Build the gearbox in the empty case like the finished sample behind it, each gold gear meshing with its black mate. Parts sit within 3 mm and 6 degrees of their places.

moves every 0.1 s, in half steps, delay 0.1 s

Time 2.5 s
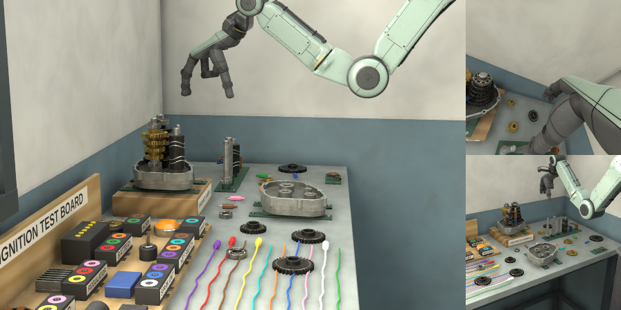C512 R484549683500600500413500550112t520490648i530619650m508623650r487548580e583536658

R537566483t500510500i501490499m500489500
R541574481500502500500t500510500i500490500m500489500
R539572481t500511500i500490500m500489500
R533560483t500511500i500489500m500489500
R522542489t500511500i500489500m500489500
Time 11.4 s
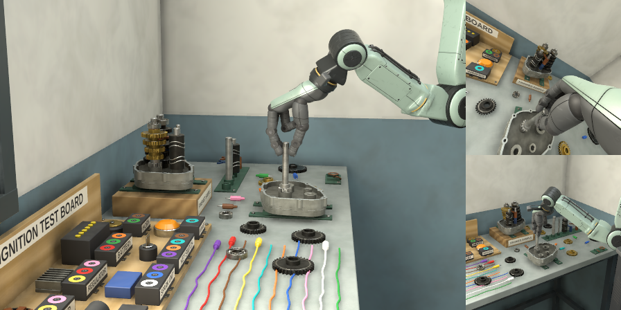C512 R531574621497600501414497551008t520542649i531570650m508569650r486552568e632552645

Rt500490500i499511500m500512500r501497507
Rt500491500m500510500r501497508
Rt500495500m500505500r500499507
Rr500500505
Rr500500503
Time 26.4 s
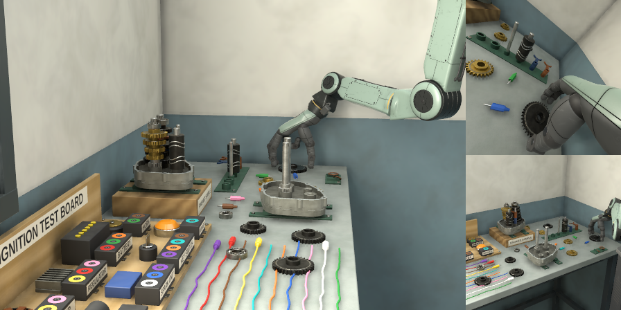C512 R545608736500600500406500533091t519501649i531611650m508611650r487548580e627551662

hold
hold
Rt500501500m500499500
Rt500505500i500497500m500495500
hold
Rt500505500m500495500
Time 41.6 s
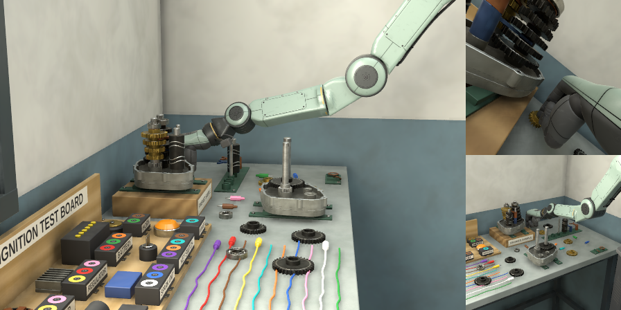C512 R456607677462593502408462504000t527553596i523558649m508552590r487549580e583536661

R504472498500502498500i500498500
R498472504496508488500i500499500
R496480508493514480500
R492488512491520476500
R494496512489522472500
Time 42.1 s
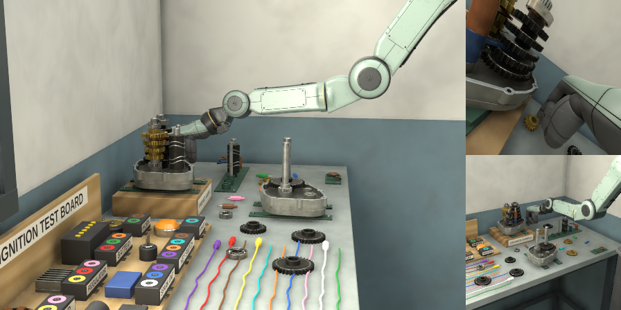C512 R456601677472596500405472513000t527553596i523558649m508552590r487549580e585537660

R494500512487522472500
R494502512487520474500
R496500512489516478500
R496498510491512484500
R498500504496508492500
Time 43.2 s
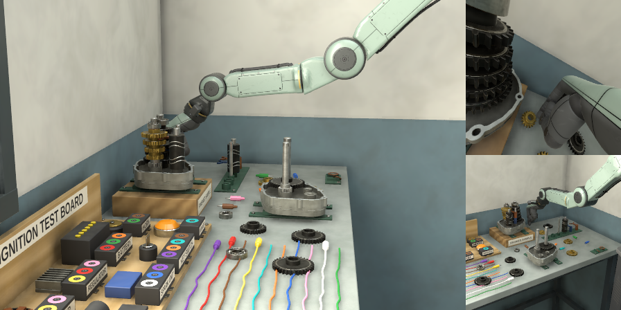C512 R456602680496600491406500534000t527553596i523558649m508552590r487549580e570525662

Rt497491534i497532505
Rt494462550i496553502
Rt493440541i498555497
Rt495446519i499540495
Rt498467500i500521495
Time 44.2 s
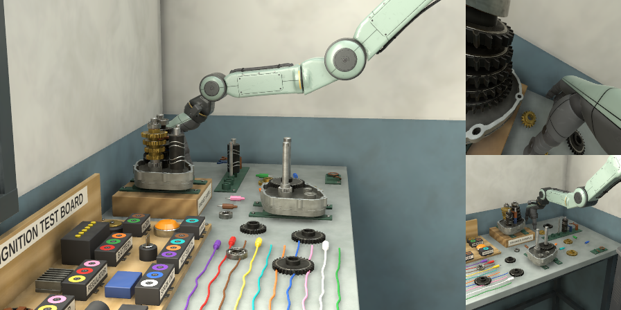C512 R456601680496600491406500534079t520491648i520624649m508552590r487549580e570526662

R556472514502518500500t500511500i500491501
R564468514502522498500t500511500i500490500
R567466516504524498500t500510500i500489500
R575462521504526496500t500510496i500490500
R583458523502528496500t500511488i500490496
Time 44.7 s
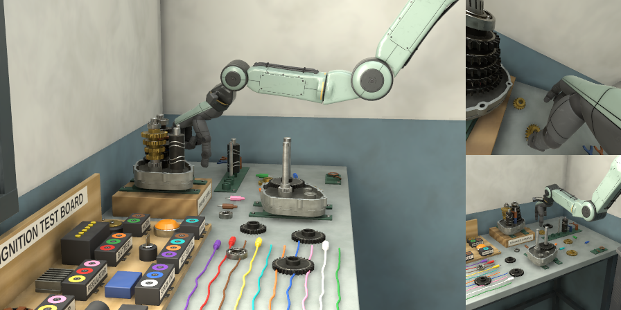C512 R473593684496600494415499552053t520509649i520608650m508552590r487549580e586538659

R587454523502530496500t501510483i500489490
R589456521504530496500t501507486i501490485
R589456521504530494500t501504490i501494488
R589456523502530494500t501502496i501496492
R587456523502530494500t501503497i500499501
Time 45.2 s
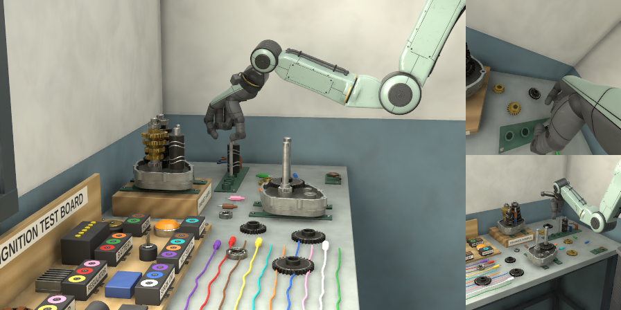C512 R497580690496600498432499574031t521522630i521592635m508552590r487549580e602546655

R583458521502528494500t500506498i500495502m500500497r500500497
R569464518502524494500t499500502i500499499m500500499r499500500
R550474514502518494500t500505501i502492495m500500498r500500498
R526488507500510496500t501511499i502486493m500500496r500500497
R506496502t502517495i503483493
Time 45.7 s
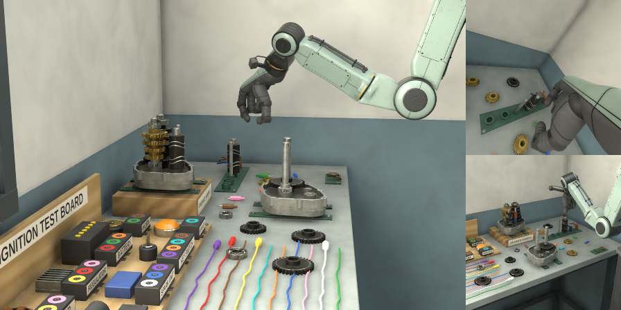C512 R515571695499600500450500587023t521527630i522586632m508553588r487549578e611549654

Rt500494500i499506500m500500503r500500502
Ri498514502m500500503
Rt499486502
Rm500500502
B503500496
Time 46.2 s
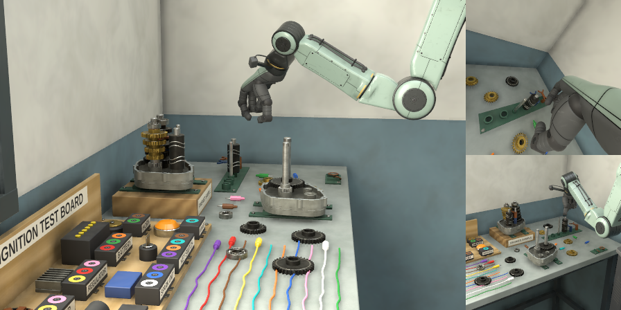C512 R515571695500600500450500587028t522524629i522590631m508552588r487549579e611549654

B511500484
B520499471
R496504506 B524499465
B520499471
B511500485
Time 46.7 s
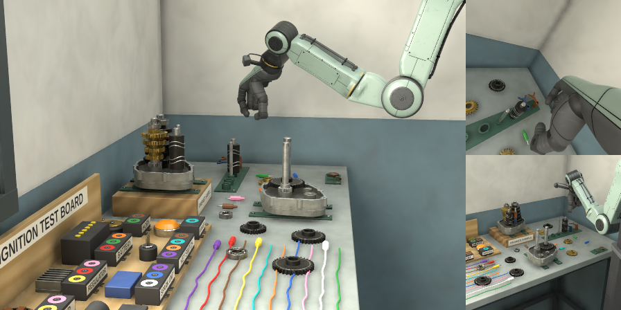C512 R513571712500600500458500591029t522523629i522590631m508552590r487549579e606549661

hold
hold
R504496494
hold
hold
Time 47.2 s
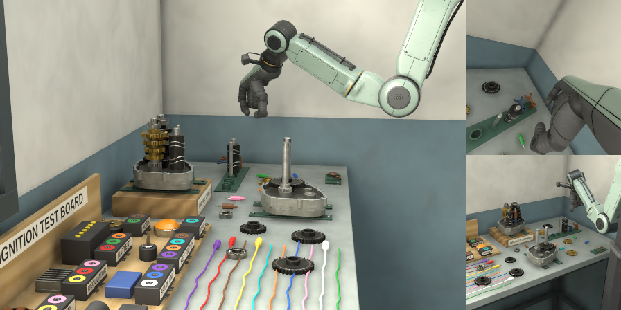C512 R514571714499600500459500591029t522523629i522590631m508552590r487549579e604549664

hold
hold
hold
hold
R475514488500490500500
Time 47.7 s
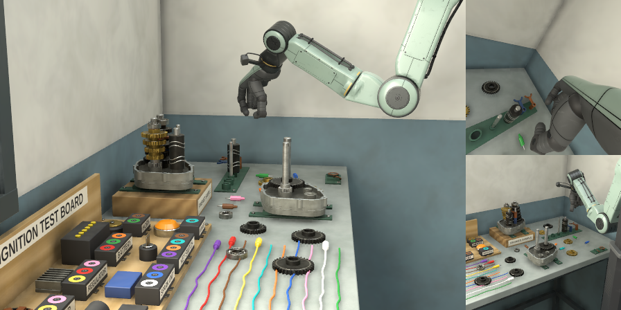C512 R514571714500600500459500591029t522523629i522590631m508552590r487549579e604549664

R450530473498480502500
R431540460498474504500
R421546451498468504500
R416548447498466504500
R414548450496466504500
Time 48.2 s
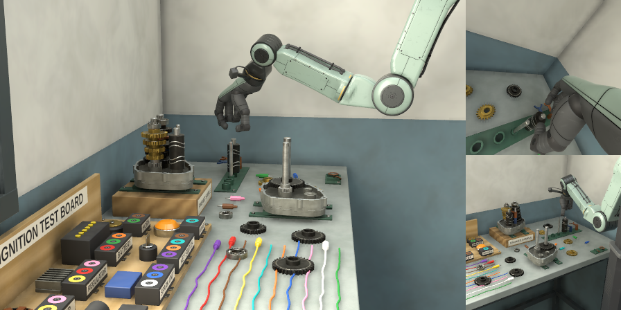C512 R497580705499600498440501580029t522523629i522590631m508552590r487549579e601548663

R414550450496466506500
R414550450496466506500
R414548450496466504500
R414548450496466504500
R419546453496468506500
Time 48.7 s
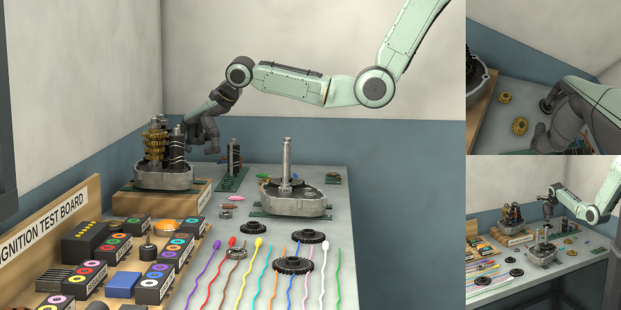C512 R474594691498600494418501557029t522523629i522590631m508552590r487549579e589543664

R425544455496468506500
R433538460496472504500
R444530466496478504500
R464518478498486504500
R485508491
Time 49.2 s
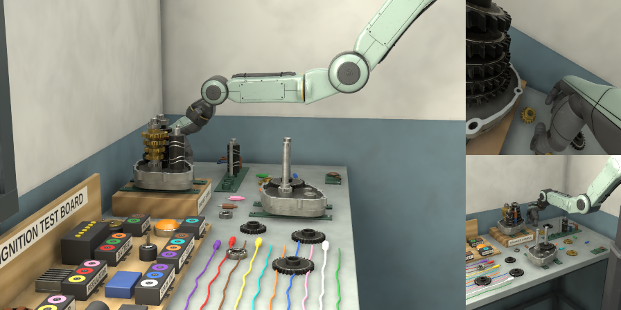C512 R456605680497600491406500535029t522523629i522590631m508552590r487549579e573534665

hold
hold
R500500498500492500500
R498502496500484500500
R497502492500476500500
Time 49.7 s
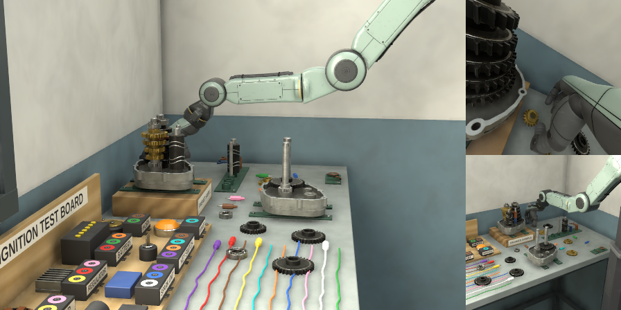C512 R455605679497600491405500530029t522523629i522590631m508552590r487549579e571533665

R499504490498470500500
R499506490498470500500
R499512490500472500500
R497526492500480500500
R498536496500490500500
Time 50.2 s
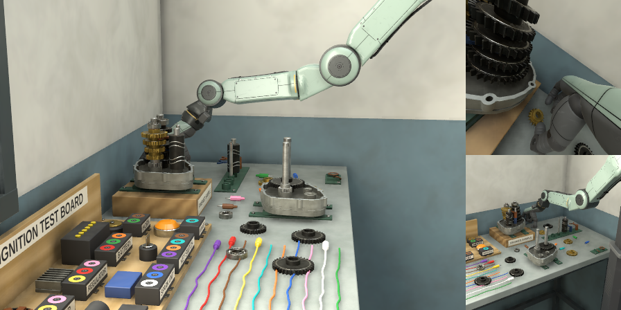C512 R455608677499600490400500505029t522523629i522590631m508552590r487549579e568530668

R500532498500496500500
R500522500
R502512500
hold
hold
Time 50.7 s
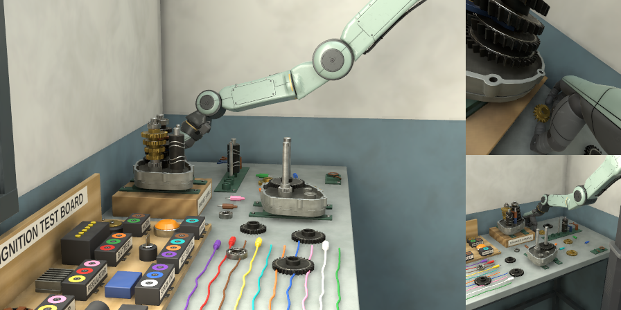C512 R455614677500600490400500502029t522523629i522590631m508552590r487549579e564526669

hold
Rt500501500i500498500
Rt501504500i501495500
hold
Rt501504500i501495500
Rt500504500i500495500
Ri501495500
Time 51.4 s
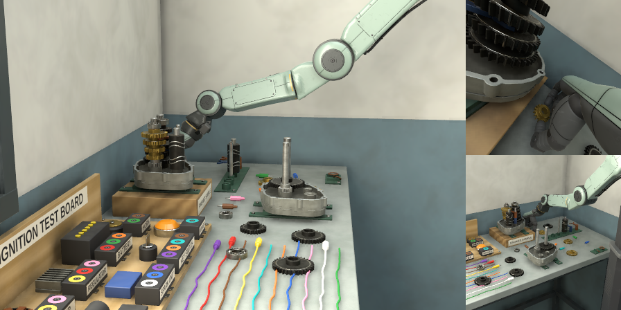C512 R455614677500600490400500502023t522527629i523585631m508552590r487549579e564526669

Rt500501500i500499500
Rt500502499i501496498m500500498r500500499
Rt501508497i501491496m500499496r500500496
Rt501513495i502487494
Rt501512496m500500496r500500496
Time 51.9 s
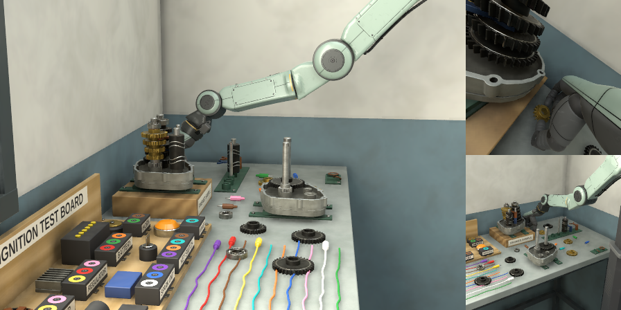C512 R455614677500600490400500502020t522529629i523582630m508552588r487549578e564526669

Rt501510497i502489497m501500496r500500497
Rt500507498i501492498m501500496r500500497
Rm500500496r500501497
Rm500500496r500501497
R500498500m500500496r500501497
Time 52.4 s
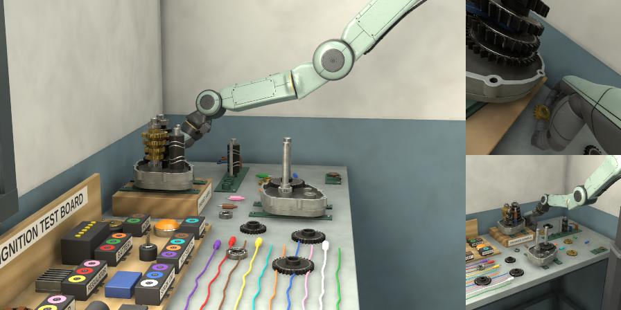C512 R455614677500600490400500502019t523529629i523582631m508552582r487549572e564526669

R500488500
R500472500m500501497r500501497
R502448500
R510434497
R529440490500496500500t500508497i501491497m500501499r500501499
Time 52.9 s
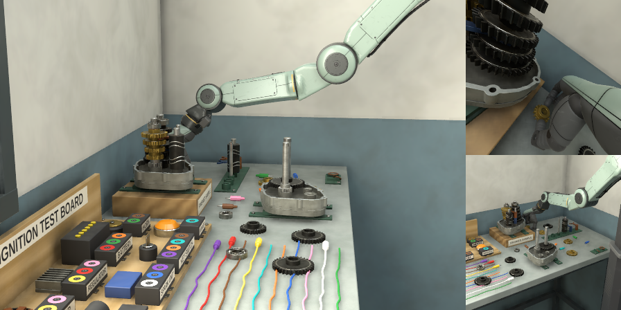C512 R455608676500600490400500502019t523529629i523582631m508553577r487551568e567529669

R551454481498492500500t501510496i502489496
R563462476498492500500t500512496i502487495
R570464473500490498500t501514495i503486494
R580464469500488498500t501516494i503484493
R586464466498488498500
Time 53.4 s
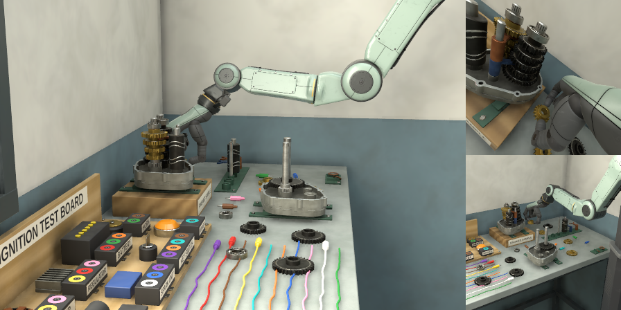C512 R469595672500600491400499496020t522529629i523582631m508554576r487552567e583540665

R588464462498486498500
R587462458500486498500
R585460454500488498500
R581460449498486498500
R578462443498486498500
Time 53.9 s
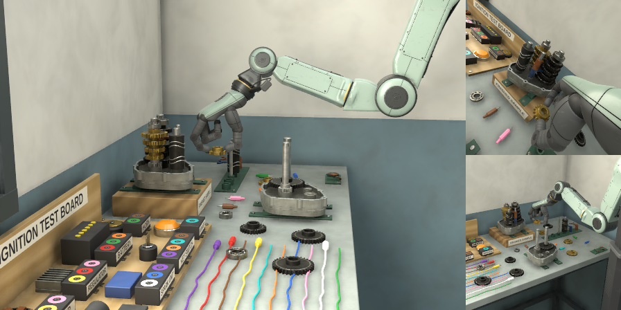C512 R492584661500600491401499484020t523529629i523582631m508554576r487552567e603549660

R574462439500486498500
R572462435500486498500
R567462429498486496500
R563460426498486496500
R561460424498488498500
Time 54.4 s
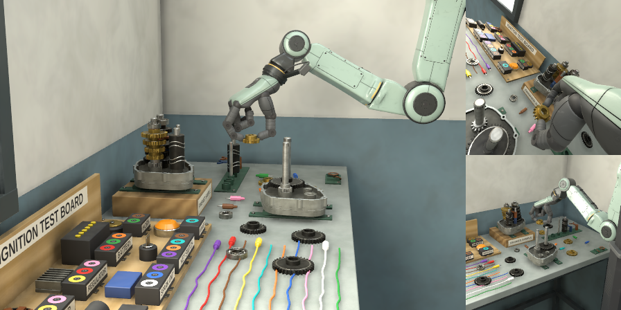C512 R512574644502600491404499472020t523529629i523582631m508554576r487552567e618552656

R561464424498488498500
R555470428498488498500
R548478439498488498500
R531502460
R513520481
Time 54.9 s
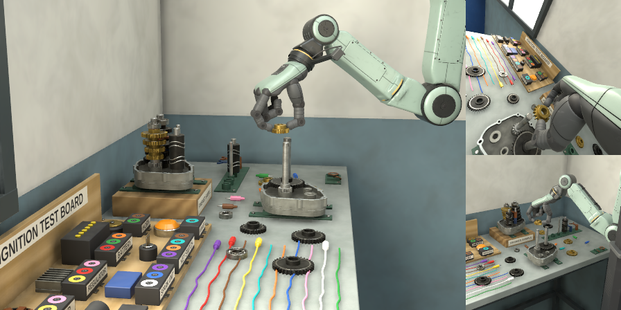C512 R528565625503600491407499462020t523529629i523582631m508554576r487552567e626553654

R502518494500498500500
R500506500
hold
R500498500498500500500
hold
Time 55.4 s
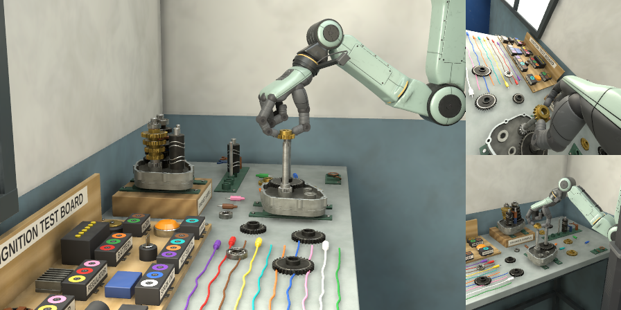C512 R530568623503600491408500461020t523529629i523582631m508554576r487552567e628553655

hold
R500504500
R500510502500498502500
R500510502
R500508500
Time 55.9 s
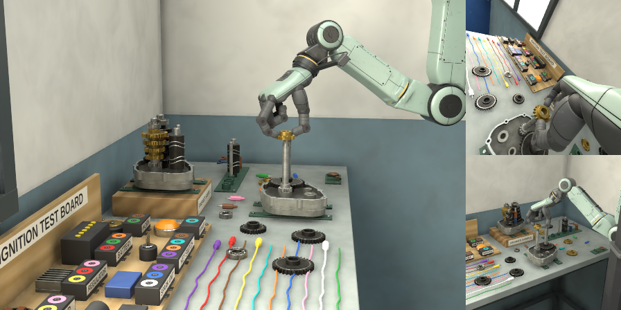C512 R530569623503600491408499460020t523529629i523582631m508554576r487552567e629553655

R500508500
R500510500
R500510500
R500510500
R500506500
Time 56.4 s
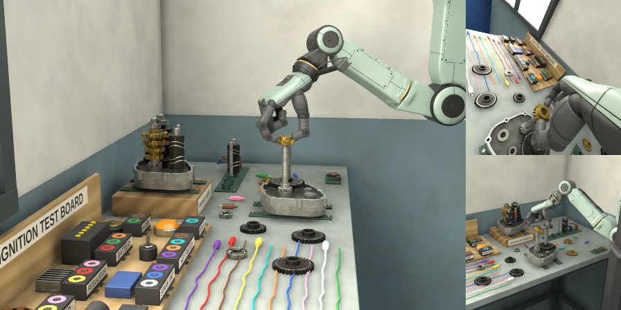C512 R529571623503600491408499460020t523529629i523582631m508554576r487552567e630553655

hold
hold
R500512500
R500526500
R502544500
